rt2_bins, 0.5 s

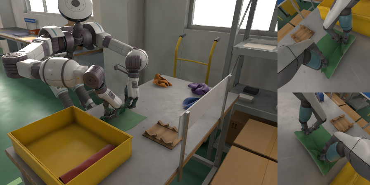R 815 -334 903, -37 0 -93, 82 47 -32, 0, tips 22 48 155, 30 66 155, 5 59 154. L 819 -194 903, -37 0 -93, -83 44 33, 0, tips 20 -49 154, 29 -60 154, 6 -62 154. Base. Camera 1516 -961 1465, -56 71 -42, 78 62 1

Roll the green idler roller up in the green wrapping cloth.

0 130 128 127 127 131 128 254 128 128 128 128 128 128 128 128 128 129 129 128 128 129 128 255 128 128 128 128 128 128 128 128 128 128 128 128
